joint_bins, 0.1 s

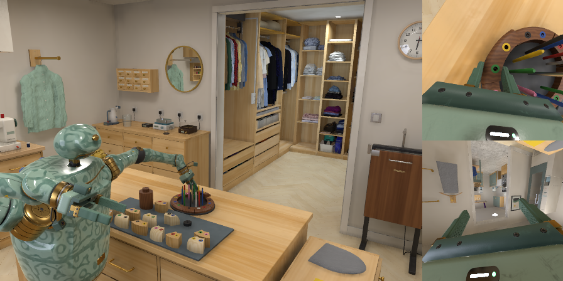R joints 53 140 -21 144 82 -22 58, 401 -354 1296, 96 6 -29, -12 97 -21, 110. L joints 127 91 -145 46 -55 63 -86, 367 765 913, 55 -6 -84, -9 -100 1, 39. Torso joints 313. Base. Camera 768 -1069 1671, -16 96 -23, 99 17 1

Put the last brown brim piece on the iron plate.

128 128 128 128 128 128 128 255 128 128 128 128 130 127 127 64 128 128 128 128
